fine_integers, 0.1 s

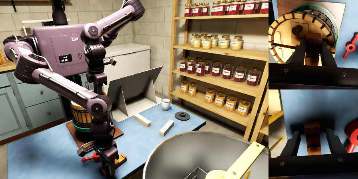R 593 -61 25, 0 0 -100, -99 -12 0, 52. L 369 31 257, -22 0 -98, 98 -1 -22, 27. Base. Camera 1048 -224 584, -75 52 -41, 59 81 -5
59271,-6103,2529,23526,-20771,-51,5200,36880,3065,25654,-21195,-20938,2308,2731,0,0,0

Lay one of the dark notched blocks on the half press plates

59291,-6103,2521,23534,-20789,-20,5200,36766,3078,24797,-21276,-21009,2238,0,0,-6,-3
